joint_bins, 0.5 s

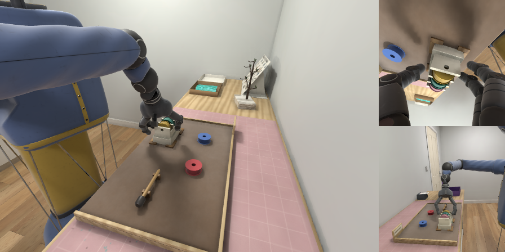R joints 97 20 -90 123 -59 9 -15, 508 196 92, -17 46 -87, -85 -51 -11, 89, tips 0 -51 177, 15 68 178, -15 52 179. Torso joints 564. Camera 934 -269 455, -48 73 -49, 83 56 3

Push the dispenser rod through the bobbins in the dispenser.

137 133 130 128 126 140 127 145 128 129 128 128 128 128 128 127 127 127
